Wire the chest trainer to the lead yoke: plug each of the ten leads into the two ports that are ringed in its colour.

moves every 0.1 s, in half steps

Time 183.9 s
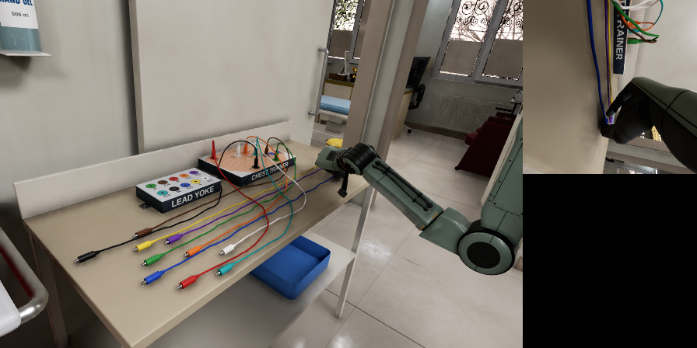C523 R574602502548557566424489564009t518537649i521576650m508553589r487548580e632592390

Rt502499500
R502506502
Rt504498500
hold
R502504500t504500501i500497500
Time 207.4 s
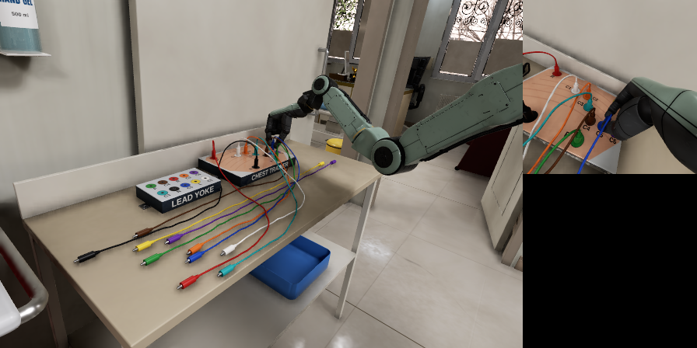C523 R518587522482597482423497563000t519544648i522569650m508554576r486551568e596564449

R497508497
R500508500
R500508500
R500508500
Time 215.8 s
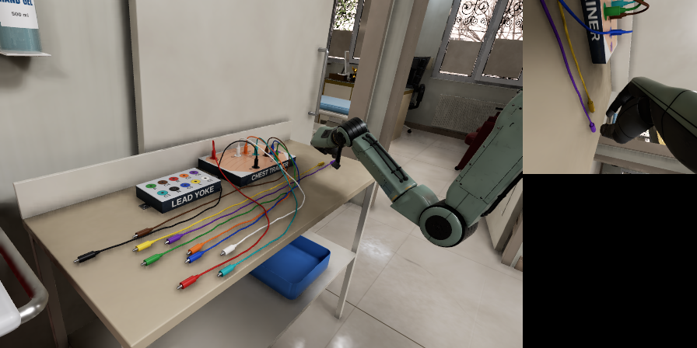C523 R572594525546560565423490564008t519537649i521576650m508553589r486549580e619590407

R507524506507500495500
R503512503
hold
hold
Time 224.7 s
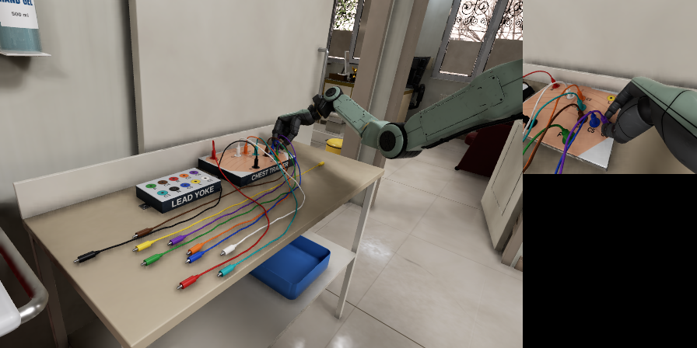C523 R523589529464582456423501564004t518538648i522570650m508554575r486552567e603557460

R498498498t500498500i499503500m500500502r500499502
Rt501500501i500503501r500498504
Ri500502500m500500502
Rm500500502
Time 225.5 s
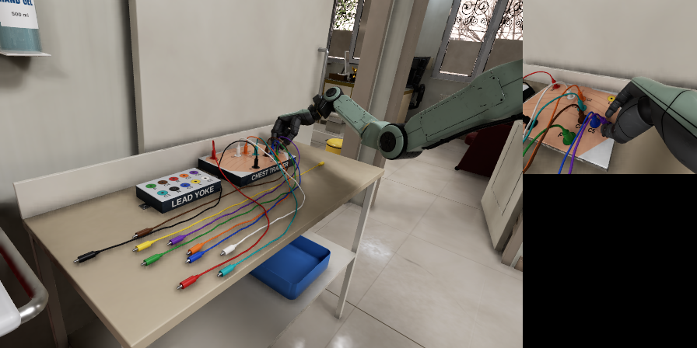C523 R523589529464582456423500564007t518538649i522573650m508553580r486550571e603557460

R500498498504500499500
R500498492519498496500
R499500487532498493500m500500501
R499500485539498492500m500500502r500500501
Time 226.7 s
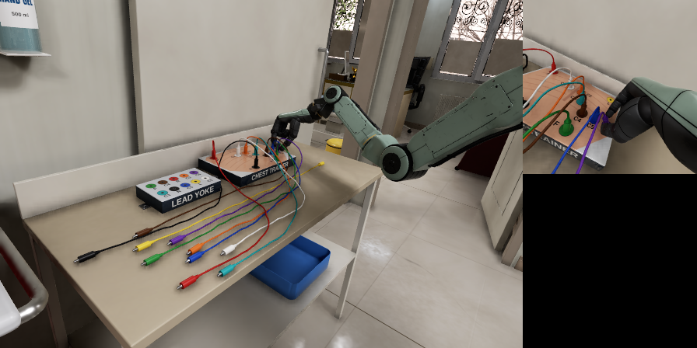C523 R523589527471595486421484559006t519539649i521573650m508553586r486549577e603568448

hold
Ri499501500m499500504r500499503
Rt500504500i500498500
R498500498t500505500i500496500
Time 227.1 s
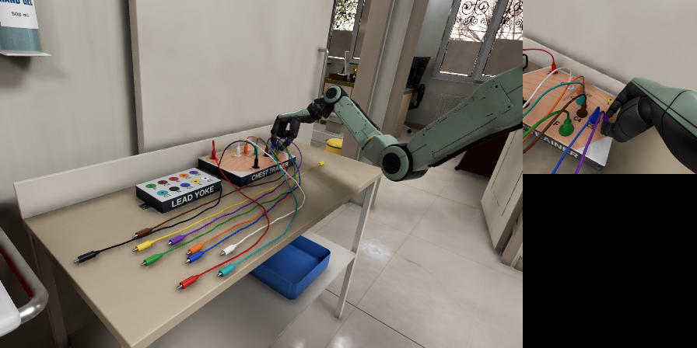C523 R523589527471595486421484559003t519540649i521573650m508553589r486548580e603568448

R497500497t500505500m500500501
Rt500505500i500496500
Rt500502499i500498499
Rt501505498i501494498m500500497r500501497
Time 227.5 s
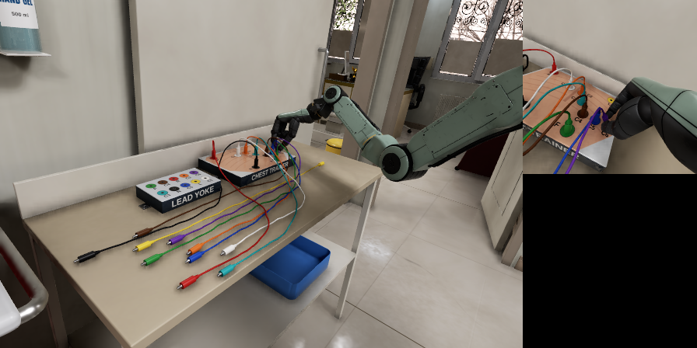C523 R523589527471595486421485559000t519543649i521571650m508553590r486548580e603568448

Rt501507497i501493497m500500496r500500496
Rt501508498i501493498
Rm500500496r500500497
Rt501508498m500500496r500500497
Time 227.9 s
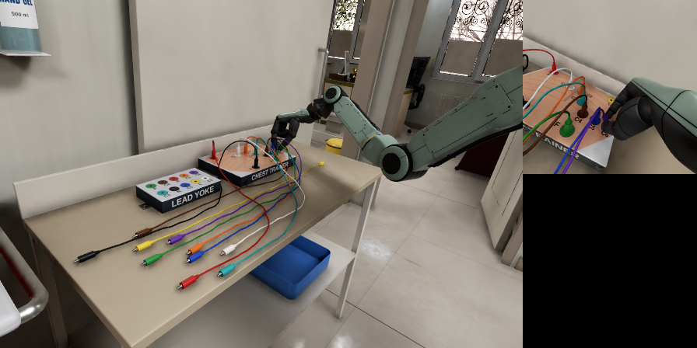C523 R523589527471595486421484559000t519543649i521570650m508553584r486548575e603568448

Rm500500496r500500497
Ri501493498m500500496r500501497
Rt501510497i501491497m500500496r500501497
R502496502496502501500t501513496i502488496r500501497
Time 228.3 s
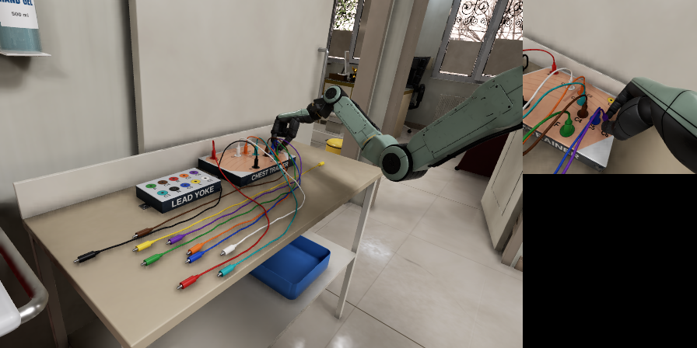C523 R523589527471595486421485560000t519544648i521570650m508553579r486549571e603568448

R503492505491504502500m500500497r500501497
R505492507487504505500t502513496i502487496m500501497
R508492510482506508500r500501498
R511496515471512512500
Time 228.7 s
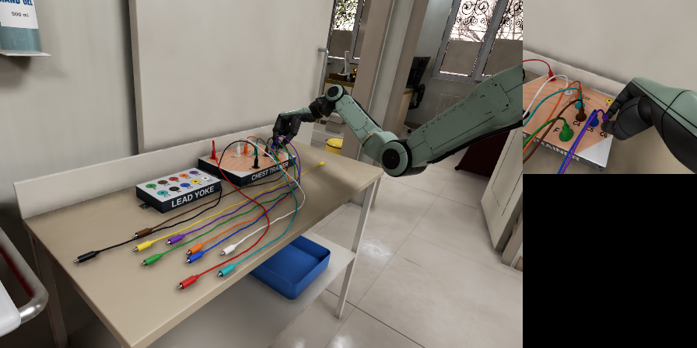C523 R524588528465591476425489565000t519544648i522569650m508554576r486551568e604566451

R514498518461518516500
R512500517464516514500
R511502513473514512500
R508502508481510510500
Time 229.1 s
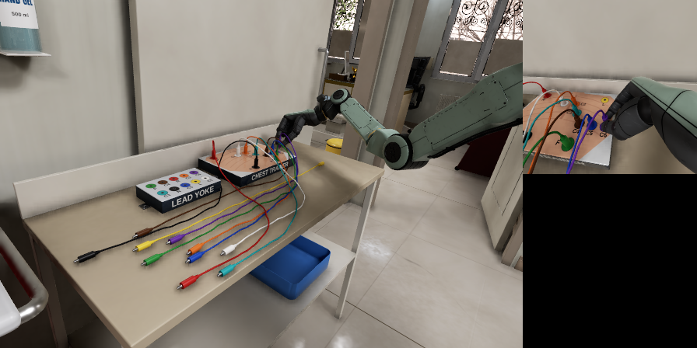C523 R526587531454579460433498574000t519544648i522569650m508554576r486551568e606563455

R505504505488506508500
hold
hold
hold
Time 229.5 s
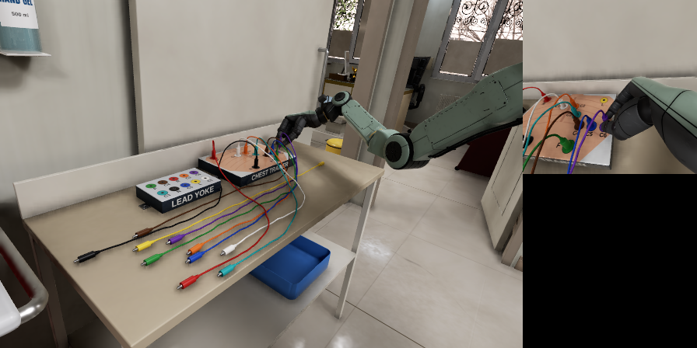C523 R526588531450575457435500576000t519544648i522569650m508554576r486551568e607563456

R499500496500514498500t502515495i502487495r500501500
R497502493498528498500t502516495i502486495
R498502489498532498500
R498500489498528498500
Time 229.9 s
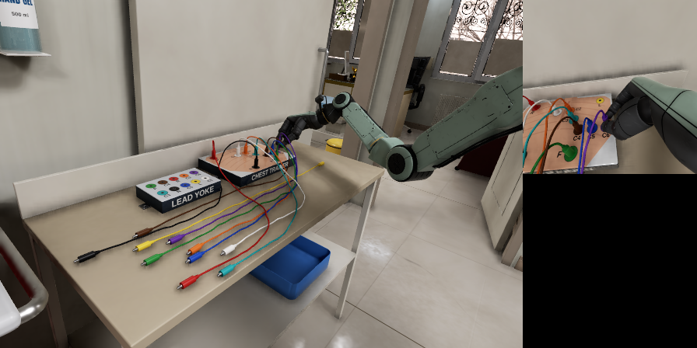C523 R526588530444576467451502587000t519544649i522569650m508554576r486552568e608569449

R495502493498518498500
R493504496
R496508499
R500508500
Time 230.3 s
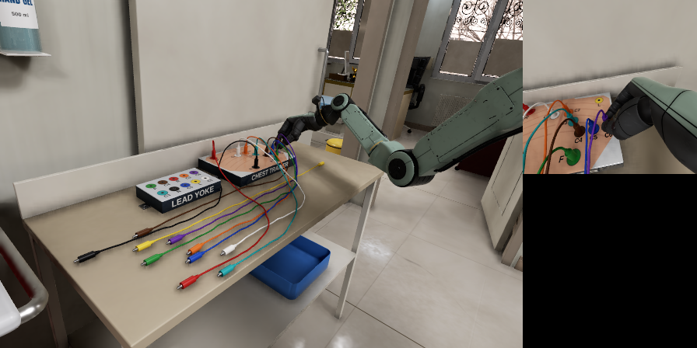C523 R525589530443576469456503590000t519544649i522569650m508554576r486552568e607571446

R500508500
R500508500
R500508500
R502510500
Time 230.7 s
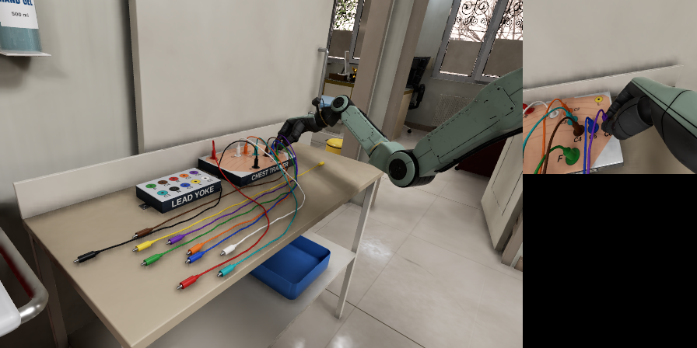C523 R525590530443576469456502590000t520544649i522569650m508554576r486552568e608571446

hold
R500508500
hold
hold
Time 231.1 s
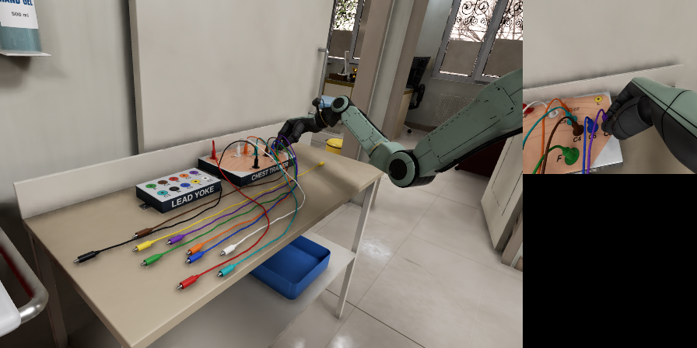C523 R525590530443576469456502590000t520544649i522569650m508554576r486552568e608571446

Rt502517494i503485494
R500510498i503484494
hold
R500510498
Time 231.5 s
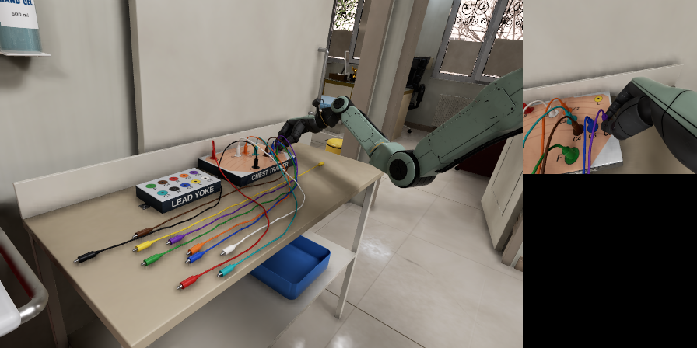C523 R525591530442576470456502590000t521544649i522569650m508554576r486552568e608572445

hold
hold
R500512500
hold
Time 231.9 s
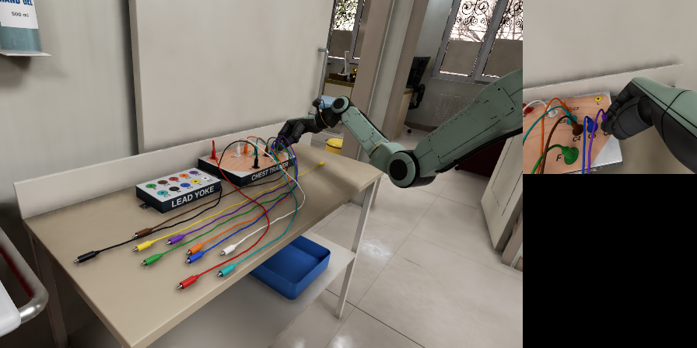C523 R525591530442576470456502590000t521544649i522569650m508554576r486552568e608572445

hold
R498512498
hold
hold
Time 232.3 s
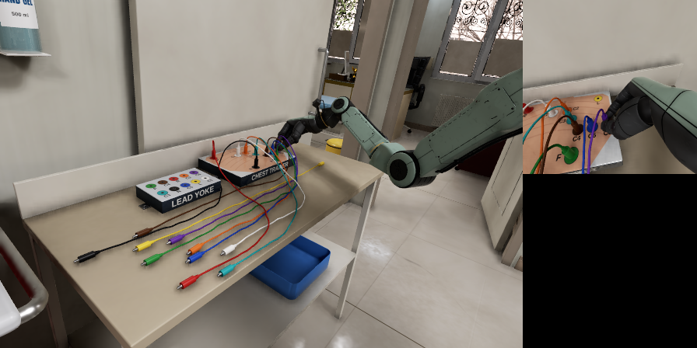C523 R525591530442576470456502590000t521544649i522569650m508554576r486552568e608572445

R498512500
hold
hold
R498514498
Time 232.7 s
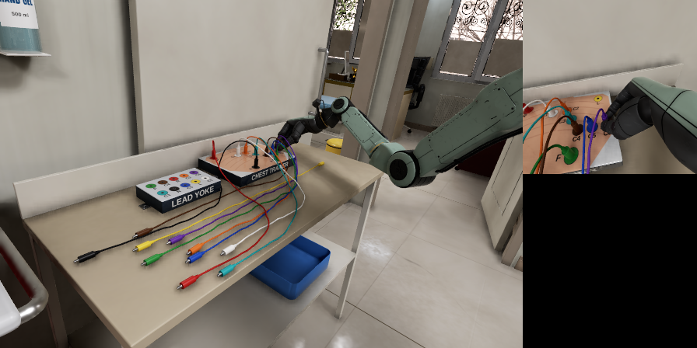C523 R525591530442576470456502590000t521544649i522569650m508554576r486552568e608572445

hold
Rt499517494
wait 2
R498508500t500509497i501492497
R498502500t501500500i500499500
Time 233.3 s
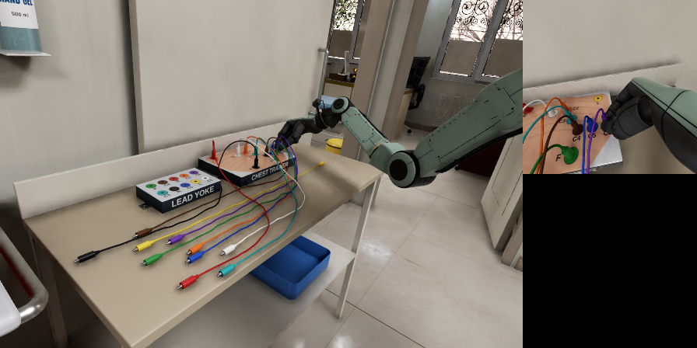C523 R525591530442576470456502590000t521544649i522569650m508554576r486552568e608572445

R498502500t500499500i500501500
R498500500500496500500
R496496499503482497500t500500499i500501500
R494492501508470492500
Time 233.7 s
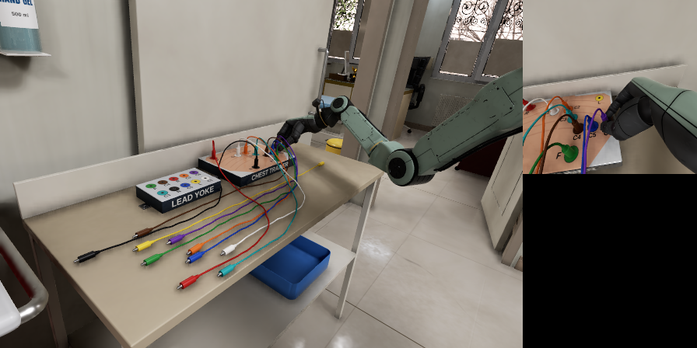C523 R525591529445577467450502587001t521542649i522571650m508554576r486552568e607570448

R491492502510464492500t500499500
R494492501510464492500
R496494499505478495500i500500499
R498496500502492498500t500501500
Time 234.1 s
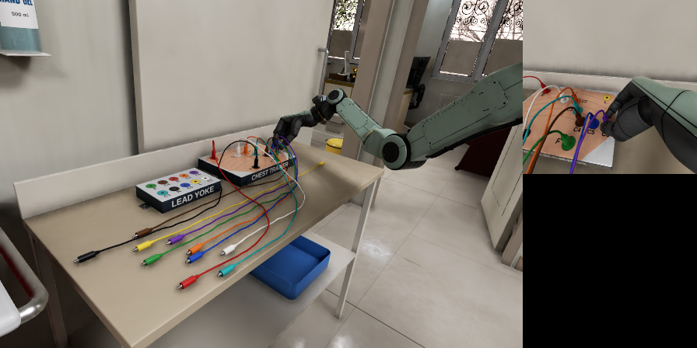C523 R524590529458582460432500573003t521541649i522571650m508554576r486552568e604563455

hold
hold
R498500498t499499500i499501501m500498514r500497512
Rt499504499i499500500m500498513
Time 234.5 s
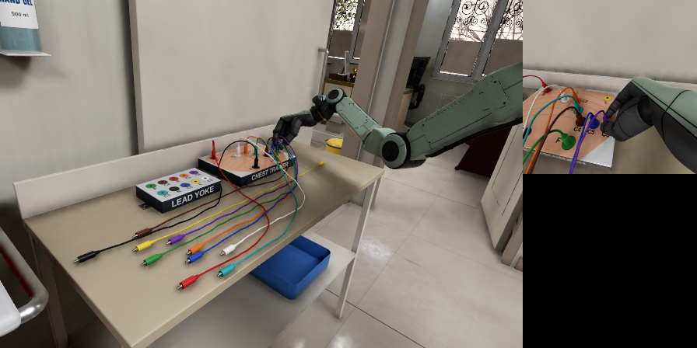C523 R524589529459582461431500572003t521541649i522572649m508554577r486551568e604562455

R498502498t499507498i500495499m500500506r500499506
Rt499498500i500500501m500501502r500500503
Ri500501501m500500502
R500500500
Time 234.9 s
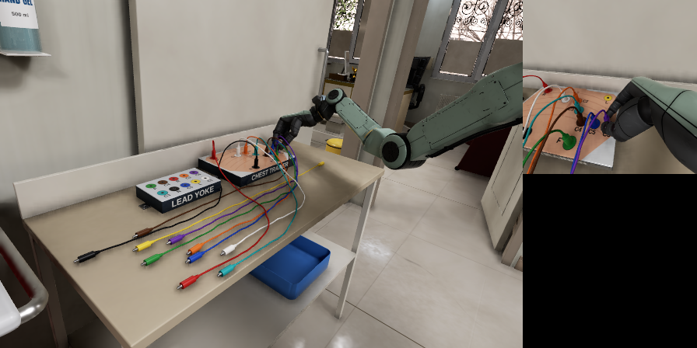C523 R524590529459582461431500572003t520541648i521573651m508552588r486549579e604563455

Ri500499500m500500501
Rt500504500i500495500
Rt500505500i500494500
Ri501493500
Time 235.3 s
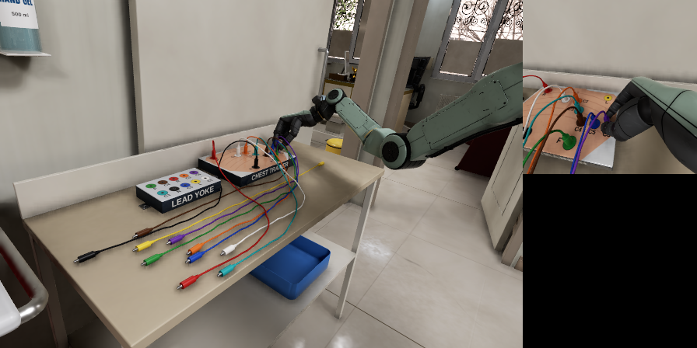C523 R524590529459582461431500572001t519541649i521570651m508552589r486549580e604563455

Rt500505498i501493497r500500499
Rt502515495i503484494m500500497r500500497
Rt503524491i505476489m500500496r500500496
Rt503525490i504475489m500500496r500500496
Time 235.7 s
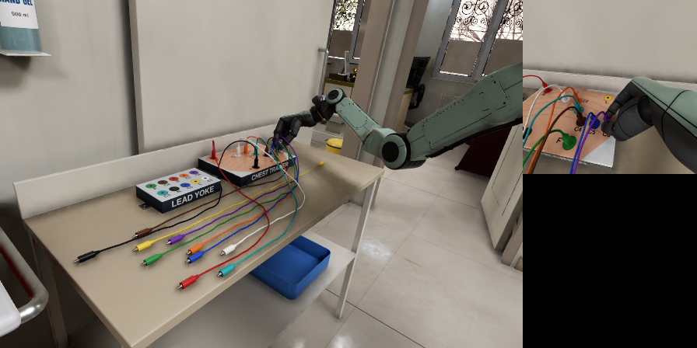C523 R524590529459582461431500572000t520543648i526568651m508552587r486549577e604563455

Rt503525491i500475489m500500496r500500497
Rt505523491m500500496r500500497
Rt508523492m500500496r500500497
R498508502t512523492m500500496r500501497
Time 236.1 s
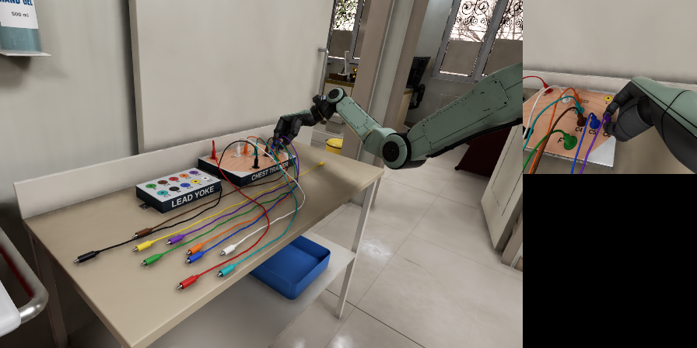C523 R524589529459582461431500572000t514544648i526566650m508552582r487549573e604562455

R500510502t513524491m500500496r500501497
R502510502
Rt512525490i501478490m500501497r500501497
hold
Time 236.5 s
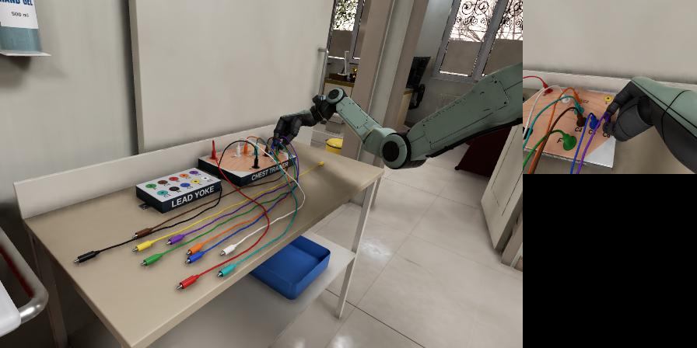C523 R524589529458582461431500572000t516542648i524566650m508553577r486550570e604562455

hold
Ri504479491m500501499r500501499
Rt507532487i505473488
R500506500t506533486i505471487
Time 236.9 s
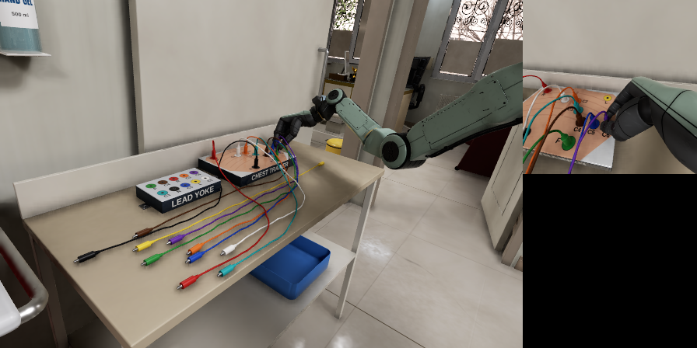C523 R524590529458582461431500572000t522542648i523567650m508554576r486551568e604563455

R500510502i505470486
R502512502
R502514500
hold
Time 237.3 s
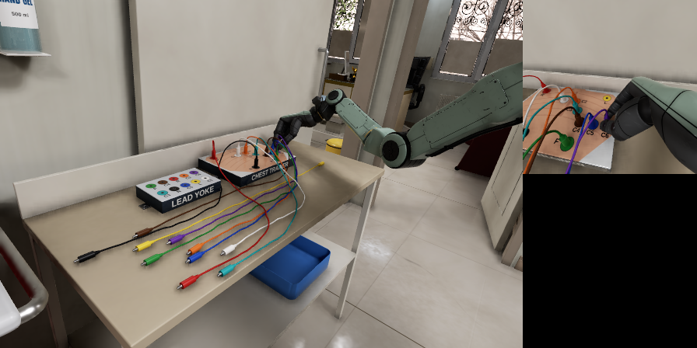C523 R524590530458582461431499572000t523543648i522568650m508554576r486551568e604562456

hold
R503516495
R503518495t504535484i507466483
R503520495t504536483i507465482
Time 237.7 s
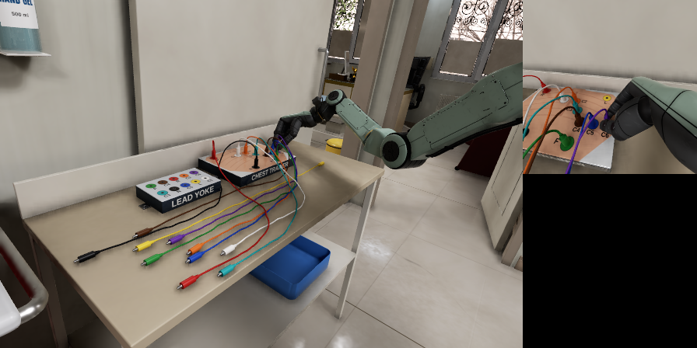C523 R524590530458582461431499573000t523543648i522568650m508554576r486551568e604562455

R503524495
Rt503535483
hold
hold
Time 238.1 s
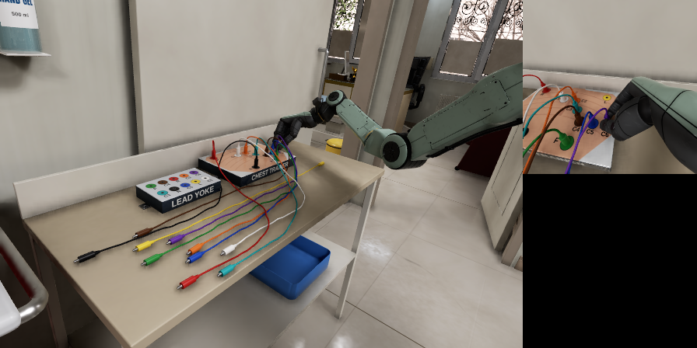C523 R524591530458582461431498573000t524544648i522569650m508554576r486551568e604563455

R501522494
R500524492t501534484
R498524489
Ri507463481
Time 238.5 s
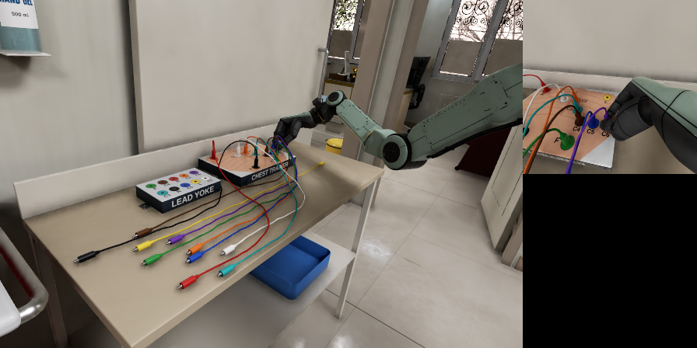C523 R524591529457582462431498573000t524545648i521569650m508554576r486551568e604563455

R502526492
R503526495
R505526497
R504526499
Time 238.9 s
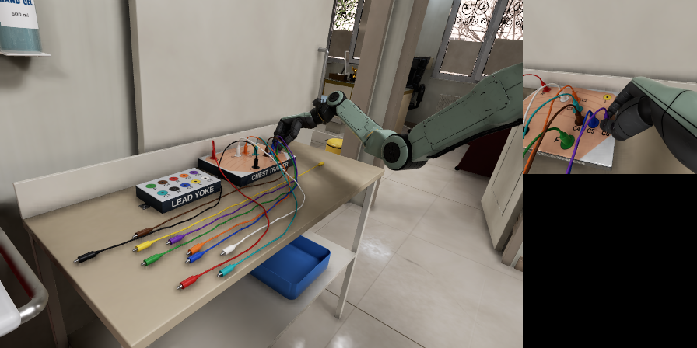C523 R524591530458582462431498573000t524545648i523569651m508554576r486551568e605563455

R504522499
hold
hold
R501518494
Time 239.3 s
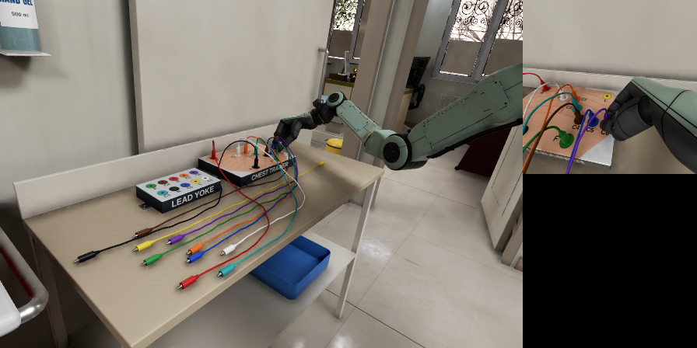C523 R524592530458582461431499573000t524544648i523569651m508554576r486551568e605563455

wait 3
R503518497
R501520494
hold
hold
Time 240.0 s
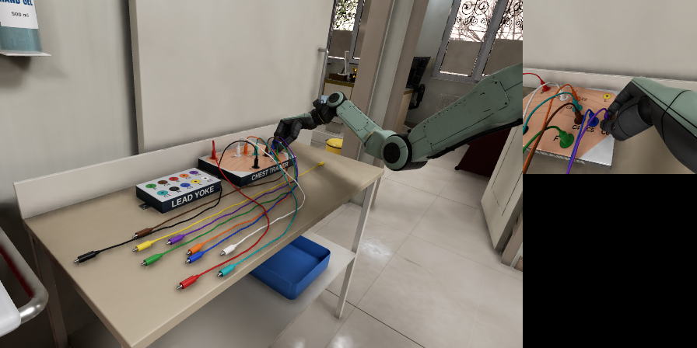C523 R524592530457582462431498573000t524545648i523569651m508554576r486551568e605563455

R501522494
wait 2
R501512494t500518493i503480492
R501504494t499500500i500499500
R501502496t500499500i499500500
Ri499500500
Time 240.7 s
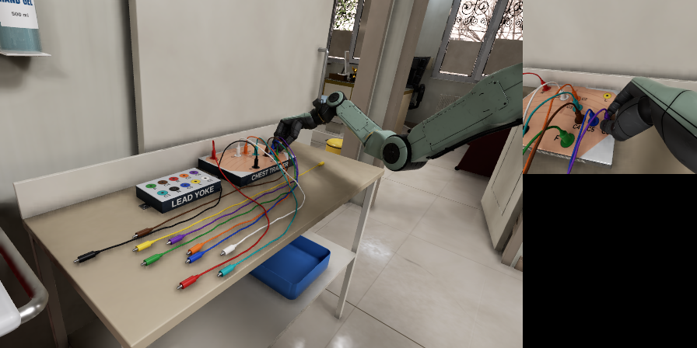C523 R524592529458582461431500573001t523543648i522572651m508554576r486551568e605563455

R504496501t501499500i500499499
R507488504t500498500i500499499
R512478509500500498500t500495500i500502499m500500501r500500501
R518468510505500497500t498495500i499503498m500500502r500498505
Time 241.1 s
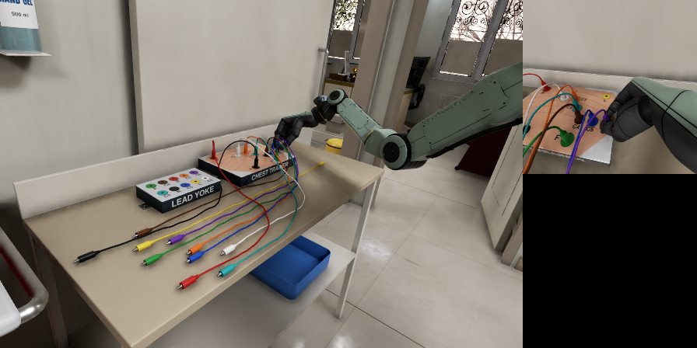C523 R526589530459582461431500573004t523541648i522574651m508554576r486551568e605563456

R529456507513500489500t497496501m500498508r500499506
R539448501521498480500i499501500m500496508r500499506
R540450487531496472500t498499501m500499508r500499506
R539462474539496466500m500501505r500499505
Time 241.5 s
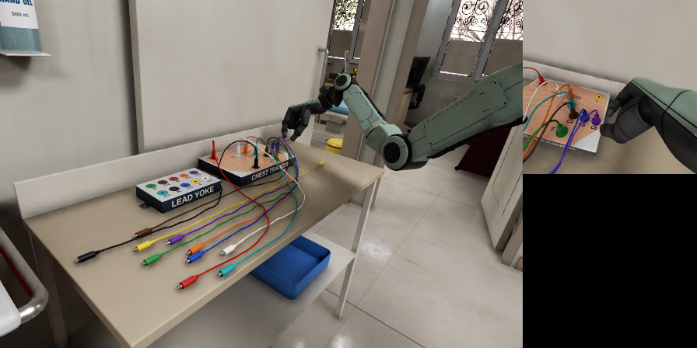C523 R534579530471592475430498572008t521537649i521576650m508551585r486549576e605564454

R537474465541498462500t499500500m500502504r500499504
R533484462542498460500m500500503
R531494462544498459500
R529504462544498459500
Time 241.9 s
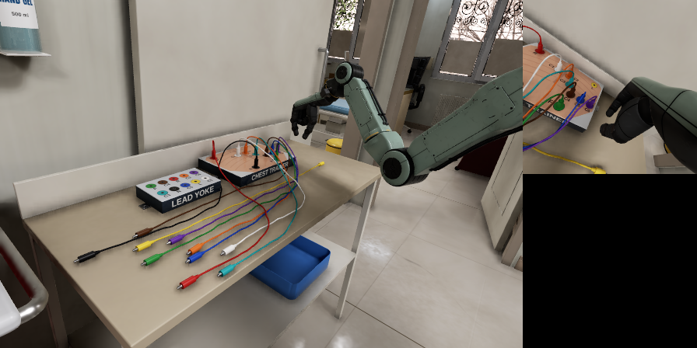C523 R543576524499600507429495570008t520537649i521576650m508552589r487548579e602571443

R529514462544498461500
R528522465544498461500
R528532467546500461500
R529542472546500461500
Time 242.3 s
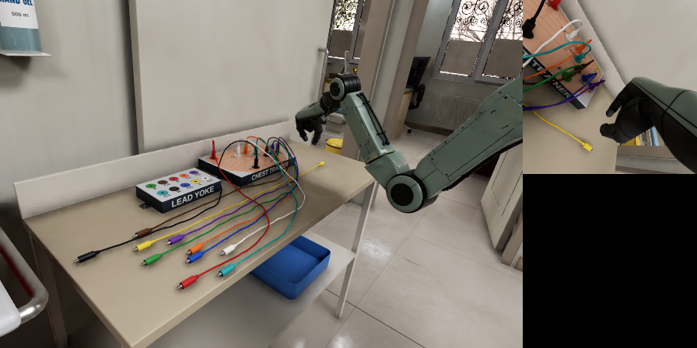C523 R550579519524590535427493568008t520537649i521576650m508552589r487548580e604581425

R531556482545500463500
R528568492543502467500
R522564501532500475500
R513550505520498484500
